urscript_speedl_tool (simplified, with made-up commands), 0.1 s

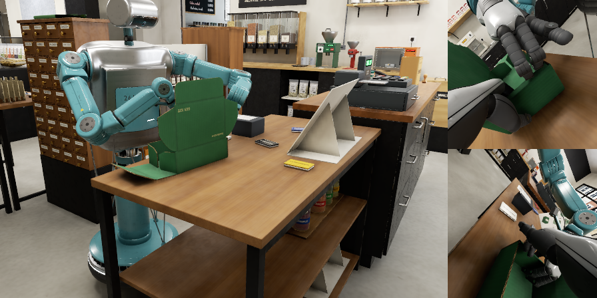R -112 351 1303, 16 98 -12, 80 -6 59, 0, tips 65 96 80, 23 69 99, 5 73 105. L -28 399 1280, 0 100 0, 69 0 73, 5, tips 15 -38 123, 21 -58 125, 5 -59 124. Base. Camera 425, 0 30 95, 100 0 0

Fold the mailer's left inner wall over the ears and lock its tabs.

right: speedl(in_tool([-0.016, 0.031, 0.005, -0.15, -0.11, 0.10]), a=5)
right: rq_move(255)
right: set_thumb([0.000, 0.000, 0.000])
right: set_index([0.000, 0.000, 0.000])
right: set_middle([0.000, 0.000, 0.000])
left: speedl(in_tool([0.000, 0.000, 0.000, 0.00, 0.00, 0.00]), a=5)
left: rq_move(255)
left: set_thumb([0.000, 0.000, 0.000])
left: set_index([0.000, 0.000, 0.000])
left: set_middle([0.000, 0.000, 0.000])
set_base([0.000, 0.000, 0.00])
